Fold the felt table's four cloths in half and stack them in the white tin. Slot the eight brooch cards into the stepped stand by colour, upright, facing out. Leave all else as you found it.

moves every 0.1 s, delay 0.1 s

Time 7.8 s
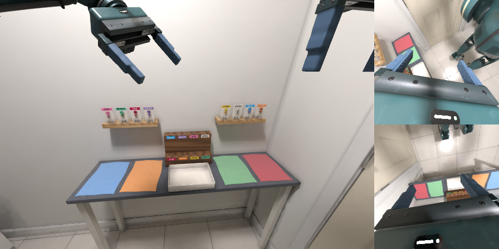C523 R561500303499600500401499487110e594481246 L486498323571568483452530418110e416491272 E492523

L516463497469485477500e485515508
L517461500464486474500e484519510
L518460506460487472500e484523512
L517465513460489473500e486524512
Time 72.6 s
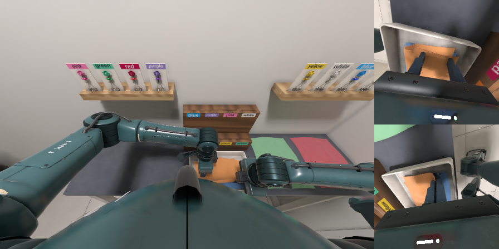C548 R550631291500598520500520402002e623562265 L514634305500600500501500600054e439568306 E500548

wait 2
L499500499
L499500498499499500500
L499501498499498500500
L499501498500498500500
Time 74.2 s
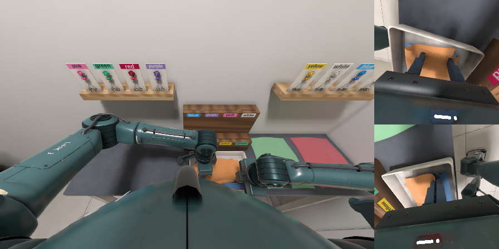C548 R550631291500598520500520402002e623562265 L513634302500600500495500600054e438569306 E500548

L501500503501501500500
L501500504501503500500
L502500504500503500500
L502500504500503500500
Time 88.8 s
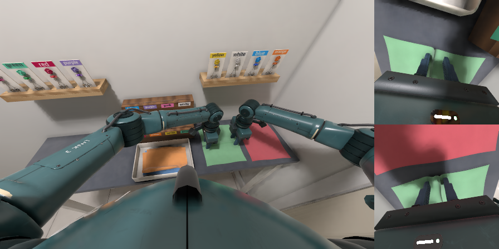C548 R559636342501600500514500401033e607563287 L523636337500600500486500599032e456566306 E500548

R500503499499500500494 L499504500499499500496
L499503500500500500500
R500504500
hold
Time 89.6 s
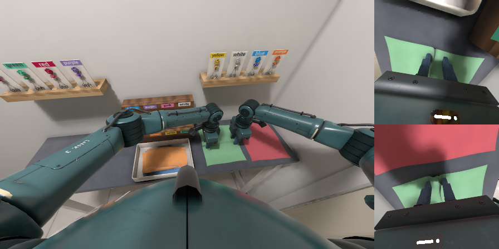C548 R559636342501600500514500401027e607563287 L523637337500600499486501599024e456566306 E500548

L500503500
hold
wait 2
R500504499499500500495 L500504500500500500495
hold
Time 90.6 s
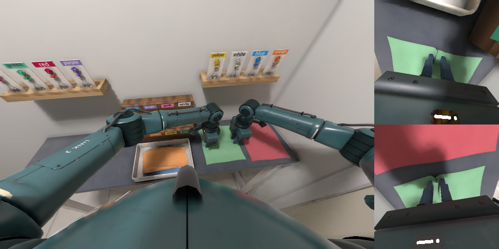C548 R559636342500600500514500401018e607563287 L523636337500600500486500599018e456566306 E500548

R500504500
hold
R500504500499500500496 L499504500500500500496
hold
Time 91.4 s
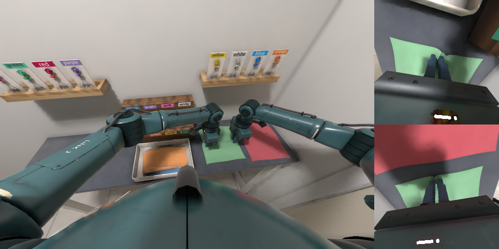C548 R559636342500600500514500401004e607563287 L523637337500600499486501599004e456566306 E500548

R501504500499500500504 L498503502500500500505
hold
R501504500500500500495 L499504502500500500495
hold
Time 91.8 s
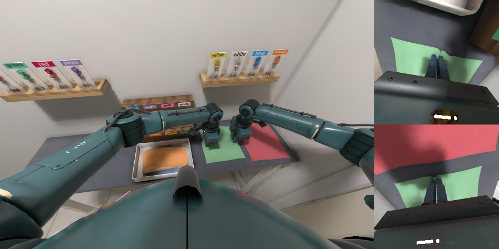C548 R559636343500600500515500401005e607564287 L523636337501600499486501599005e456567306 E500548

hold
L498503501
hold
hold
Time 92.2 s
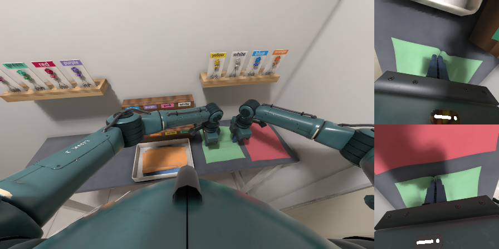C548 R559636342500600500515500401003e607564287 L523636337501600499486501599002e456567306 E500548

L499504501
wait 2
R501500499 L498500501
R501496499 L498495501
R501488500 L499488501
R500482500 L500481500500500501500
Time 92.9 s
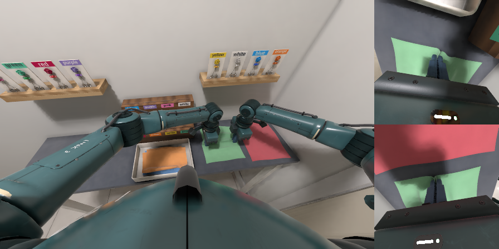C548 R559635342500600500515500401003e607563286 L522636337501600499486501599002e455566306 E500548

R500478500 L500478500
R500476500 L499475500
R500475500499501500500 L499474500
R500475499 L499475500501500501500
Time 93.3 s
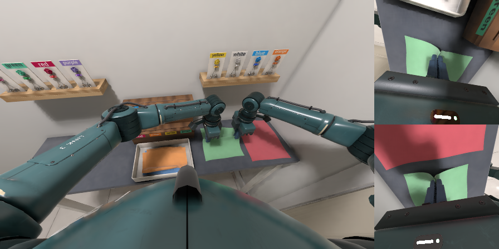C548 R559626342500600500514500401003e609560286 L522626337500600499486501599002e454562307 E500548

R500475499 L500474500
R500475499 L500474499
R499475499 L498475498
R498474498 L498475498e496485504
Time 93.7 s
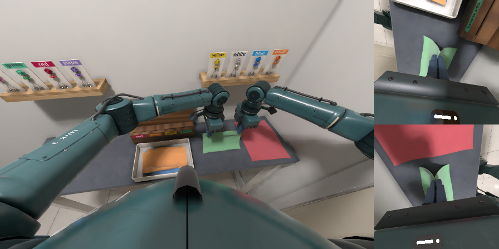C548 R559615342500600499514499401003e610556287 L522615337499600500486500599002e453557309 E500548

R498475497 L498475498
R497475498 L497475498
R495476497 L495475497
R492476497 L492477497
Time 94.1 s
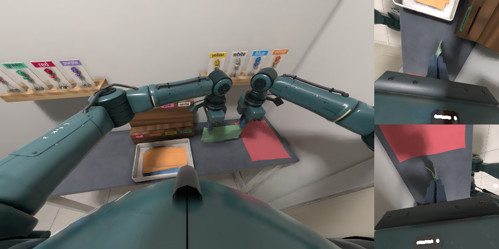C548 R558604341500600499514499401003e611552287 L521603336499600500486500599002e451551311 E500548

R485482497e494491508 L486482496
R479488497 L479488497
R476494497 L475494497
R475499498 L475498497
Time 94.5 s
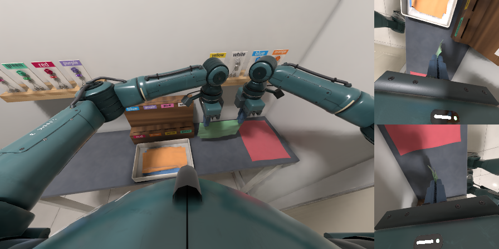C548 R552595339500600499514499401003e608549290 L515595335499600500486499599002e444548312 E500548

R474500498 L475500497
R474500497 L474501497
R474500497 L474500497
R475501497 L474500497
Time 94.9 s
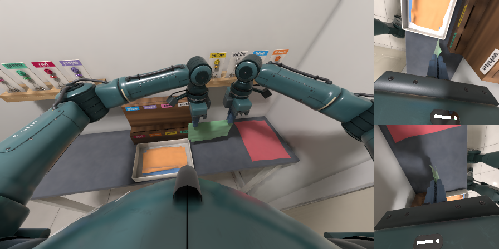C548 R540595338500600499514499401003e602550296 L504595333500600500486500599002e433549311 E500548

R475501498 L474500497e475498496
R474500498 L474500497
R474500498 L474500497
R474500497 L474500497
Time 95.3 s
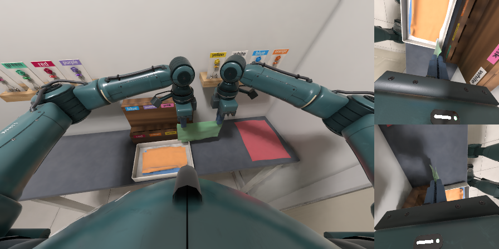C548 R529595337500600499514499401003e594550301 L493594332500600500486500599002e422549309 E500548

R474500497 L474500497
R475500498e481497509 L475500497
R475500497 L474500498
R474500497 L474500498
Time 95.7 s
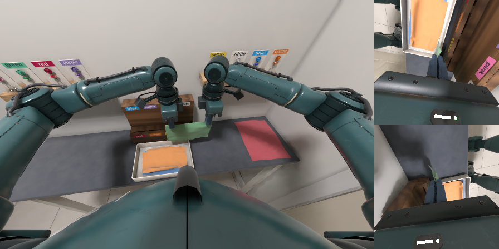C548 R517595336500600499513499401003e585550305 L481594331500600500486500599002e411549306 E500548

R474501497 L474500497
R474500497 L474500497
R474500498 L474500497
R474501498 L474500497
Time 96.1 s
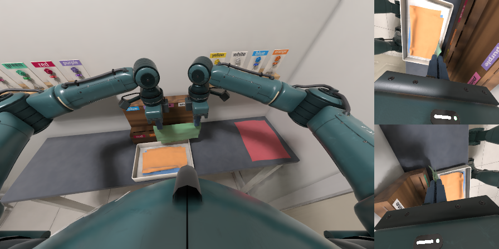C548 R506595334500600499514499401003e576550308 L470594329500600500486500599002e401549301 E500548

R475501498 L475501498
R475502498 L475502498
R476506499 L475506499
R478510499 L478510500
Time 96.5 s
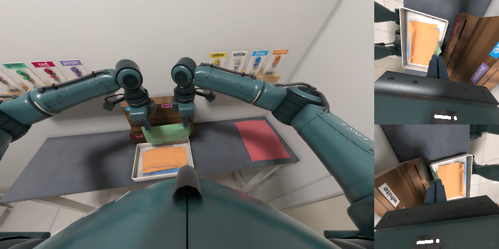C548 R495595334500600499514499401003e565551310 L458595328500600500486500599002e392549294 E500548

R485514500 L486514500
R494517501 L493516500
R498514501 L498514501
R500510500 L500510501e500500500
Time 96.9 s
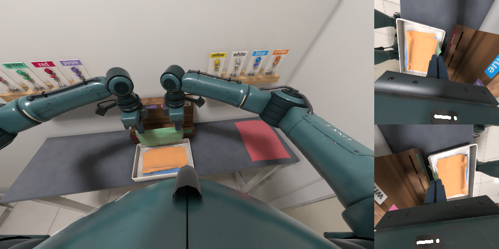C548 R488601334500600499514499401003e559553310 L452600328500600500486500599002e388551290 E500548

R500505500 L500505500
hold
R500500500
hold
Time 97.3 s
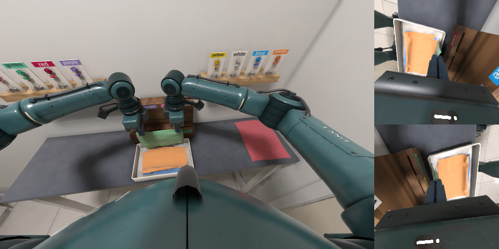C548 R488604334500600499514499401003e559555310 L452603328499600500486500599002e388551290 E500548

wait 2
L500501500
R501502499 L500502499
R501504498501500500500 L500504498501500500500
R500505497 L501507497
R500507495502500500500 L501509495501501500500
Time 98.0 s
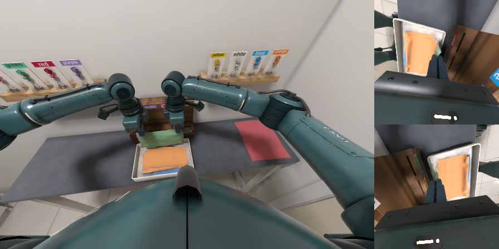C548 R488605333500600500514500401003e560555310 L452604328500600501486499599002e387552289 E500548

R501509493502500500500 L501510493502501500500
R502509491503500500500e506502499 L501510492503500500500
R502508490503500500500 L502509490503500500500
R502508489503500501500 L502508489502500500500
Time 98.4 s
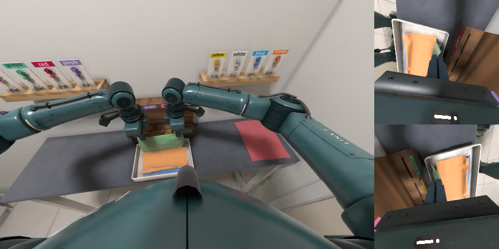C548 R488608330500600503514503401003e561557310 L452608325499600504486496599002e386554288 E500548

R501508489503500501500 L502508489503500500500
R501508489 L501508489503500501500
R502508489502500500500 L501508489502500501500
R502509489503500500500 L502509490502500500500
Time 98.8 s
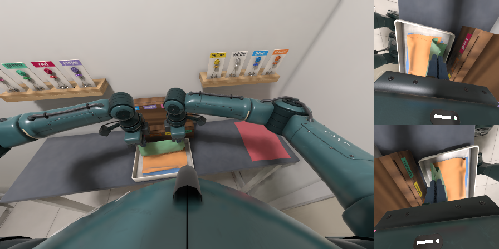C548 R489612325499600507514507401003e564559309 L453612320499600508486492599002e385555286 E500548

R501509490503500500500 L502509490503500500500
R501509490502500500500 L501509489
R501509490502500500500 L501509490502500500500
R501509490503500501500 L501509490503500500500
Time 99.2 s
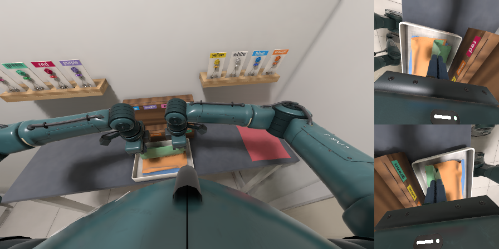C548 R490616321499599511514511402003e566562308 L453616316498599511486489598002e384557284 E500548

R502510490503500501500 L501510490503500501500
R502510491502500500500 L502510490502500501500
R501510491502500500500 L502510490502500500500
R501510490502500500500 L501510491502500500500
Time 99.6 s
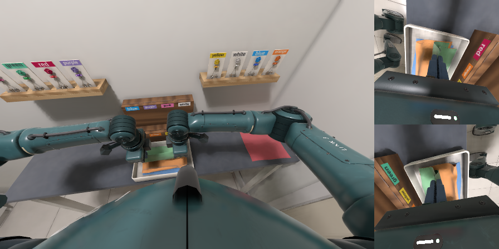C548 R490620316498599515513515402003e567564307 L454620311497599515487485598002e383560282 E500548

R501511491502500500500 L501510491502500500500
R501511491502500500500 L501510491502500500500
R502511491502500500500 L501511492502500500500
R502510492502500500500 L501511491
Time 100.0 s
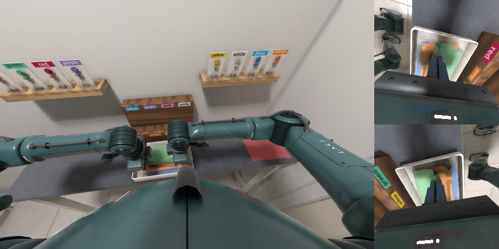C548 R491625312498598518513518403003e567567305 L455625307498598518487482597002e383562281 E500548

R501510492 L502510492501500500500
R500509493501500501500 L501508493502500500500
R500506495 L501506495
R501504497501500500500 L500505497
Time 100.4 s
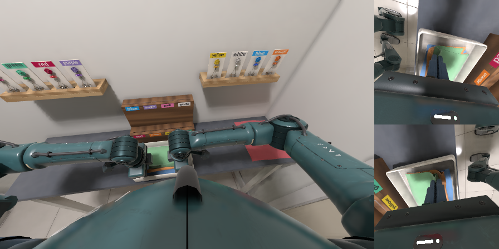C548 R491629309497598520513520403003e568570304 L455629304497598520487480597002e383565279 E500548

hold
R500501499
hold
hold
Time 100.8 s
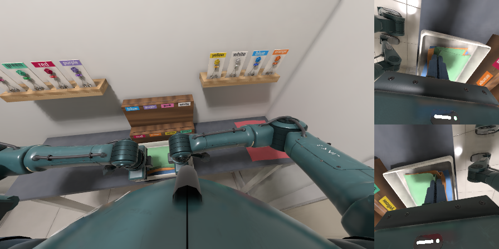C548 R491630308497598520513521403003e568571304 L455630303498598521487479597002e383566279 E500548

L500500499
R500500499 L501500498499499501500
R500499498499499500500 L501499496498499500500
R501499497498498500500 L501499496498499500500
R500499497498498500500 L500499495498498500500
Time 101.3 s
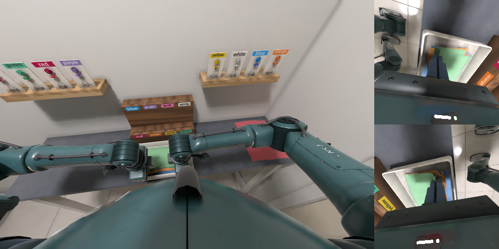C548 R491630307497598520514520403003e568571304 L455630302497598519486481597002e384566279 E500548

R500500497498499499500 L501500495498498500500
R500500498498499499500 L501500496498499500500
R500500499 L501500497
hold
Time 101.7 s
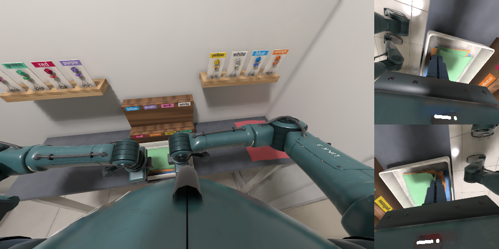C548 R492630306498599516516517403003e568570304 L456630300497599516484484597002e384566279 E500548

L500500499
hold
hold
R501499500 L500498500
R501497500499499500500 L500497500
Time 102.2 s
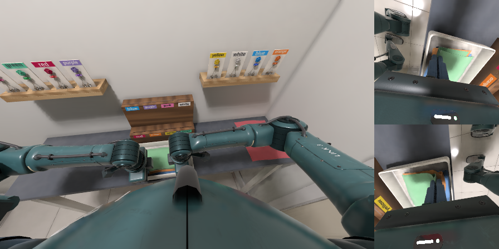C548 R492630306498599516517516403003e568570304 L456630299497599516484484597002e384566279 E500548

R500495500 L500495500
R500494500 L500493500
R500493500 L500491500500499499500
R500492500 L499491499
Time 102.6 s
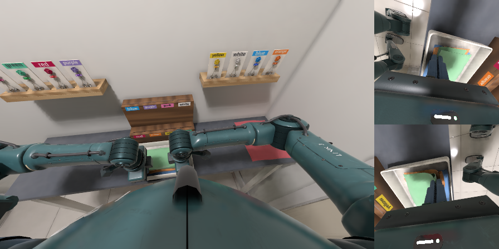C548 R492628306498599515517515403003e568570304 L456627299497599516483484597002e384566280 E500548

R500492500500500501500 L499491499
R500493500 L500492500
R500495500 L500495500
R500497500 L500497500499500500500
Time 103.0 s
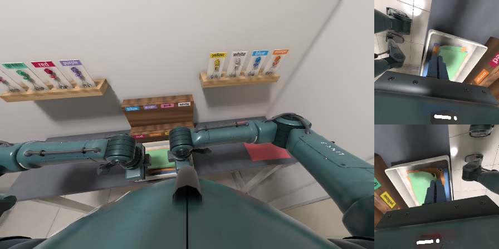C548 R492624306497599515517515403003e569568305 L456623299497599516483484597002e383564279 E500548

L500498500
hold
hold
R500498501 L500498502
R500495503499500500500 L500496503e500495503
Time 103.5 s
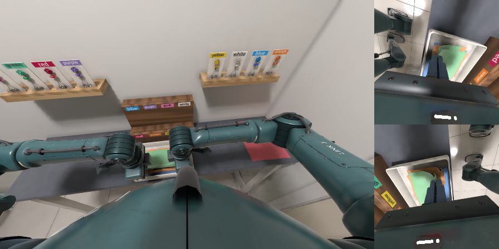C548 R492624306497599515517515403003e569568305 L456623299498599515483485597002e383564280 E500548

R499492505498500499500 L499493505499501500500
R499491506498500499500e497491504 L499491508498501500500
R498489508498501499500 L498490509
R498487509498501500500 L499488510498501500500
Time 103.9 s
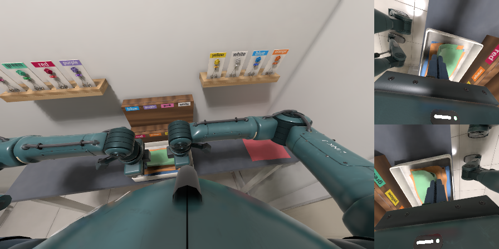C548 R491621308498599513517513402003e568566306 L455620301498599513483487598002e383561281 E500548

R498486509498501500500 L498488510497501500500
R499486510498501499500 L499487511498501499500
R498486510497500499500 L499487510498501499500
R499486509497500499500 L498487510497501500500
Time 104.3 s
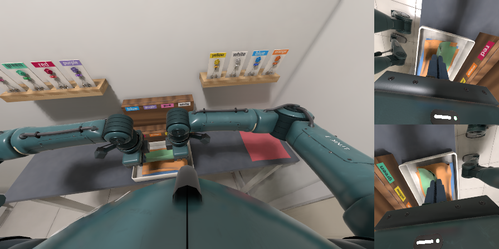C548 R491615312499600509516510402003e567562307 L455615306499599510485490598002e383558282 E500548

R499486509497501500500 L498487510497501500500
R499487509497501500500 L499487510497500500500
R499487509497501499500 L499487509496500500500
R499486507496501499500 L499487509496501499500
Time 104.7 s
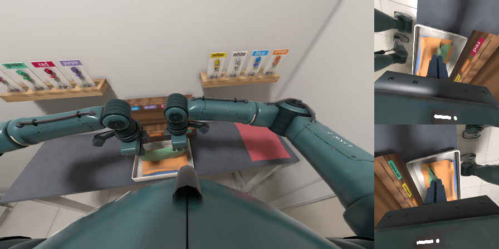C548 R490609316499600505515505401003e566559308 L454609310499600505485495599002e383555284 E500548

R499485503497500500500 L499486505497501499500
R500485499498500500500 L500485499
R501487493 L501486493
R501489489 L501490488
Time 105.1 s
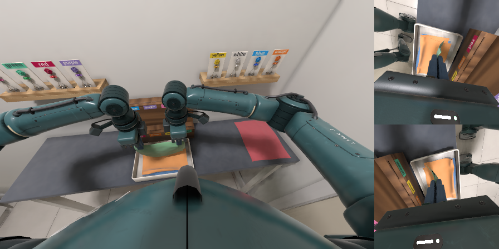C548 R490602317500600500514500401003e565556309 L454602313500600501486499599002e384553285 E500548

R502493486 L502494485499500500500
R502497484 L502497484
R502500483 L502500483
R503502483 L502501483
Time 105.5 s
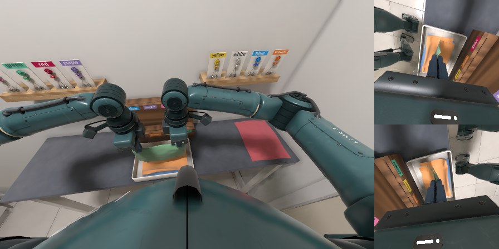C548 R491599312500600500514500401003e565555309 L455599307500600501486499599002e383552285 E500548

R503502484 L502502484
R502501487 L502502486
R501501490 L501501490
R501501493 L501500494
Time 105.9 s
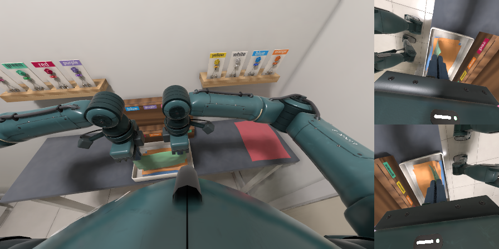C548 R492600305500600500514500401003e566557309 L456600300500600501486500599002e382552284 E500548

L501500497
hold
R500500500
hold
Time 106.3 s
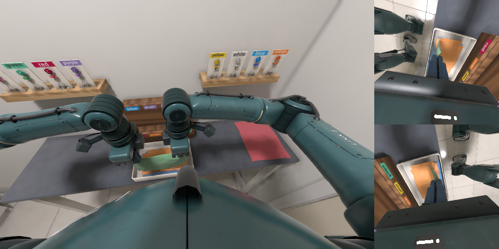C548 R492600303500600500514500401003e566557309 L456600298500600500486500599002e382553284 E500548

L500500500
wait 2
R500500499 L500501500
R500501498 L500502499
R501502497499501500500 L500503498499501500500
R501503496499502500500 L500504497499502500500
R501504495499502500500 L500505498499502500500
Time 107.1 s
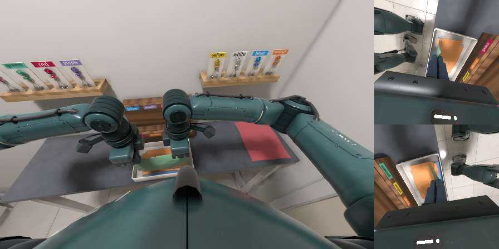C548 R492600302500600499514499401003e566558309 L456600297500600500487500599002e382553284 E500548

R501505495499502500500 L500506498498502500500
R501505496498503500500 L500506500498503500500
R500506498498504499500 L500506503498504500500
R500506500498505499500 L500505505498505500500
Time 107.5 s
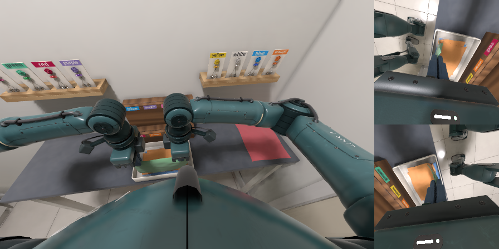C548 R492602300500600498510498401003e567559308 L456603297500600498490502600002e383554283 E500548

R500505501498505500500 L500504506498504500500
R500505502 L500504505
R499505503499499500500 L499506503499500500500
R499505504498497500500 L499506501499498500500
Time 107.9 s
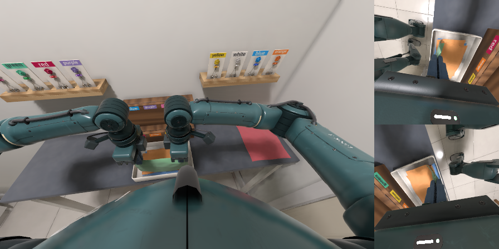C548 R492605300500600495504495400003e567561308 L456605299500600495495505600002e383555284 E500548

R499504504498497500500 L500506500499497500500e499499500
R500503503499498500500 L500505500499498500500
R500502502500498500500 L500503500499498500500
hold
